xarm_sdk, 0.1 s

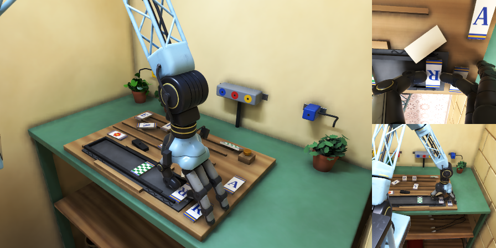R 535 -237 853, 0 -1 -100, 28 -96 1, 27, tips 0 -28 158, 30 104 171, 0 23 159, -30 104 171. Camera 231 -704 1330, 49 75 -45, 84 -55 1
arm.set_servo_cartesian([534.8, -237.2, 853.2, 179.6, -0.1, 16.5])
arm.set_gripper_position(151)
arm.move_thumb(0.0, -27.6, 157.6)
arm.move_index(30.3, 104.4, 171.5)
arm.move_middle(0.0, 22.8, 159.5)
arm.move_ring(-30.3, 103.7, 171.3)

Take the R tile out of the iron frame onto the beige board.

arm.set_servo_cartesian([534.5, -236.7, 855.1, 179.8, -0.1, 16.5])
arm.set_gripper_position(69)
arm.move_thumb(0.0, -24.6, 156.5)
arm.move_index(30.3, 102.5, 172.4)
arm.move_middle(0.0, 19.3, 158.5)
arm.move_ring(-30.3, 103.0, 172.3)
